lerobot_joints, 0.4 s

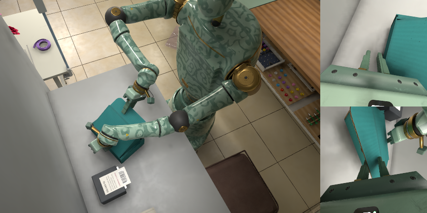R joints 103 14 -105 111 73 -89 30, 509 26 149, 62 16 -77, 75 19 64, 25. L joints 66 -3 -20 45 54 -96 -32, 691 81 58, 28 -26 -92, -95 -24 -22, 20. Torso joints 291. Base. Camera 688 478 1117, -30 -36 -88, -85 51 8
{"right_j1.pos": 102.8, "right_j2.pos": 13.5, "right_j3.pos": -104.8, "right_j4.pos": 111.1, "right_j5.pos": 73.3, "right_j6.pos": -88.8, "right_j7.pos": 30.1, "right_grip.pos": 23, "left_j1.pos": 66.5, "left_j2.pos": -3.5, "left_j3.pos": -20.1, "left_j4.pos": 45.0, "left_j5.pos": 54.3, "left_j6.pos": -96.1, "left_j7.pos": -31.9, "left_grip.pos": 18, "t1.pos": 290.9, "forward.pos": 0.0, "left.pos": 0.0, "turn_left.pos": 0.0}

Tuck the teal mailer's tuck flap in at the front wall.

{"right_j1.pos": 103.4, "right_j2.pos": 13.9, "right_j3.pos": -104.6, "right_j4.pos": 112.0, "right_j5.pos": 74.7, "right_j6.pos": -89.3, "right_j7.pos": 30.3, "right_grip.pos": 22, "left_j1.pos": 66.5, "left_j2.pos": -3.5, "left_j3.pos": -20.1, "left_j4.pos": 45.0, "left_j5.pos": 54.3, "left_j6.pos": -96.1, "left_j7.pos": -31.9, "left_grip.pos": 18, "t1.pos": 290.9, "forward.pos": 0.0, "left.pos": 0.0, "turn_left.pos": 0.0}
